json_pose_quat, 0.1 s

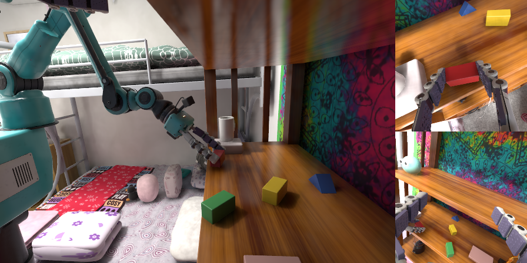R 585 -182 1508, 90 43 -7, 43 -90 4, 116. L 716 62 1180, 76 -22 -61, -28 -96 0, 59. Camera 723 -455 1376, -10 96 -25, 99 9 -6
{"right": {"position": [0.585, -0.182, 1.508], "rotation": [0.137, -0.711, -0.176, -0.667], "gripper": 0.116}, "left": {"position": [0.716, 0.062, 1.180], "rotation": [0.062, 0.889, -0.124, 0.437], "gripper": 0.059}}

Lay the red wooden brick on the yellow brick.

{"right": {"rotation": [0.136, -0.710, -0.176, -0.668]}, "left": {"position": [0.732, 0.046, 1.200], "rotation": [0.072, 0.886, -0.144, 0.435], "gripper": 0.047}}
